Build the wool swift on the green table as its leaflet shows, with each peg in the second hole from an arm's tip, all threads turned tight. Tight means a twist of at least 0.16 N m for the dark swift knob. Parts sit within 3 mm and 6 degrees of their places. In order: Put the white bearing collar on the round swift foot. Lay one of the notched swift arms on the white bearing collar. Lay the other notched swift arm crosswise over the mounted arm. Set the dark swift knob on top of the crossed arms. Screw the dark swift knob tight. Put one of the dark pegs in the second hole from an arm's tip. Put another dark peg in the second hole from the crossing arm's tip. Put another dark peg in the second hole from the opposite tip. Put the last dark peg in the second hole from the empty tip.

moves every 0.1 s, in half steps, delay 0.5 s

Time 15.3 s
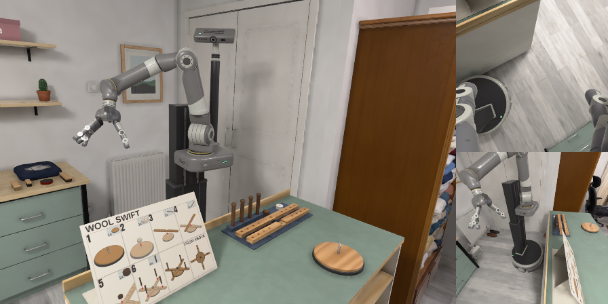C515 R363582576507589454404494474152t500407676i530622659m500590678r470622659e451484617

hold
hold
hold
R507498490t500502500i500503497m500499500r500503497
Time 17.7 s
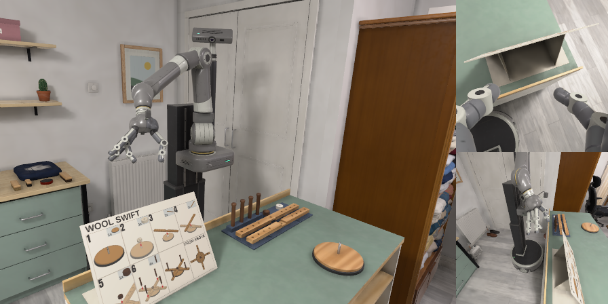C515 R429579516518582445408494461074t500444676i530621661m500541678r470621661e462481631

R603506482493492496500t500510499i500503498m500491498r500502498
R602508487494492495500t500502500m500508501r500503497
R604512490494490495500i500505496
R605516494494490495500
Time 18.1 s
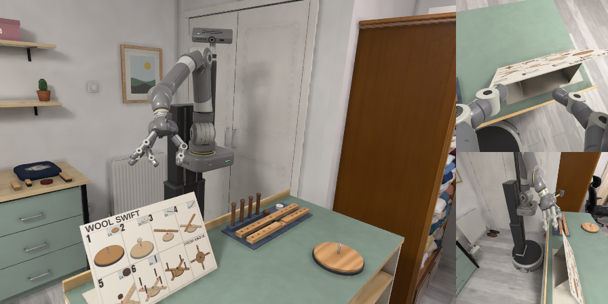C515 R451579508522580443410495457062t500453676i530621661m500538678r470621661e463480632

R601518497494490495500m500503501
R601520504494488495500
R602520507494488495500
R601520512494490495500i500502498
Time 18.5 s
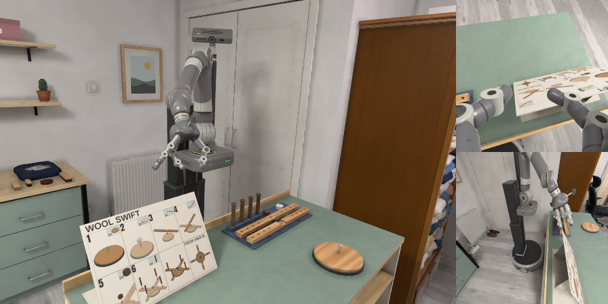C515 R474580504528576442413495451051t500460675i530622659m500534677r470623658e466480630

R601522516495490497500
R600522521495488497500
R597522526494488495500
R597524532496490495500
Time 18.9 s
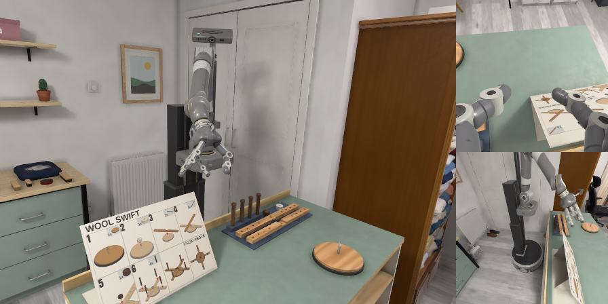C515 R498585504535573442417496444057t500458675i530623658m500539678r470624657e469481627

R594524537497490497500
R593522541497488497500
R592522544497490497500
R587522549497490497500
